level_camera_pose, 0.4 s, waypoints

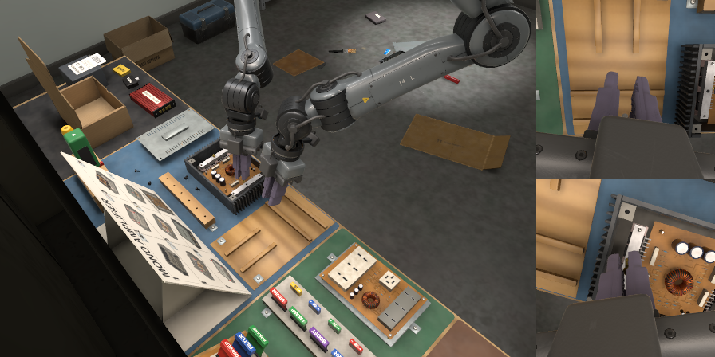R -117 779 713, -9 96 -25, -93 1 37, 8. L -39 735 596, -28 95 -17, -52 0 85, 17. Base. Camera 868, -5 75 66, 100 7 0
R471695428491596475407501537008 L490684399472595483448500585017 B500500500

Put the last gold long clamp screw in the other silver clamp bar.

R471697429495599489408500538005 L491684399471594483449500586017
